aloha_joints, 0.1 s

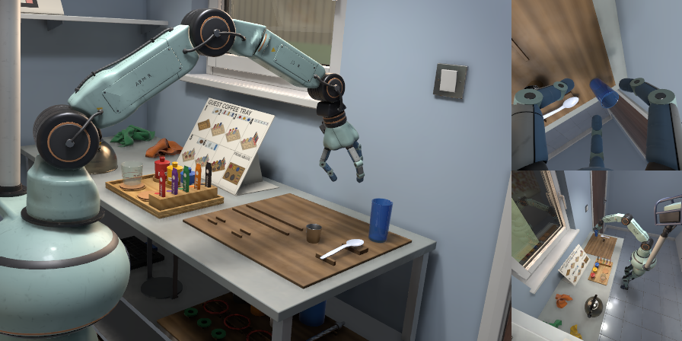R joints 15 45 68 -4 41 39, 693 -199 183, 35 -15 -92, 56 -75 34, 76, tips 0 -46 146, 40 23 146, -39 23 146. Torso joints 319. Base. Camera -398 -1020 560, 64 71 -28, 75 -66 5
[0.260, 0.778, 1.188, -0.063, 0.715, 0.678, 0.53, 0.000, -0.046, 0.146, 0.040, 0.023, 0.146, -0.039, 0.023, 0.146, 0.319, 0.000, 0.000, 0.000]

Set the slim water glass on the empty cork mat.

[0.316, 0.912, 0.954, -0.072, 0.796, 0.730, 0.54, 0.000, -0.045, 0.147, 0.040, 0.023, 0.146, -0.040, 0.023, 0.147, 0.319, 0.000, 0.000, 0.000]
